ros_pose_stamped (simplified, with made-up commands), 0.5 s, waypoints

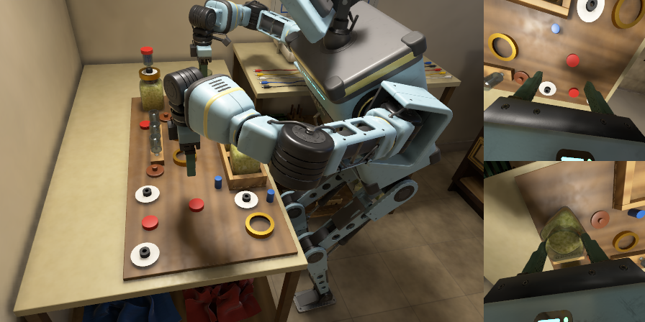R 441 -364 141, 1 0 -100, 1 100 0, 67. L 546 144 161, 0 1 -100, -1 100 1, 81. Base. Camera 595 833 735, -20 -74 -64, -97 22 5
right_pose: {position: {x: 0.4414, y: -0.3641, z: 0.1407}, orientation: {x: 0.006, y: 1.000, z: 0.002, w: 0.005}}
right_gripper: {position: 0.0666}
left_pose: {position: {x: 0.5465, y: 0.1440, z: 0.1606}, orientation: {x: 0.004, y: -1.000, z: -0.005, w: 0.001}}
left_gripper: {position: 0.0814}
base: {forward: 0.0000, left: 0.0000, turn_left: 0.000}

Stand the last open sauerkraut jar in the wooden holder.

right_pose: {position: {x: 0.4295, y: -0.3262, z: 0.1980}, orientation: {x: 0.071, y: 0.997, z: 0.001, w: 0.005}}
right_gripper: {position: 0.0520}
left_pose: {position: {x: 0.5464, y: 0.1437, z: 0.1607}, orientation: {x: 0.005, y: -1.000, z: -0.005, w: 0.001}}
base: {forward: -0.0001, left: 0.0000, turn_left: 0.000}
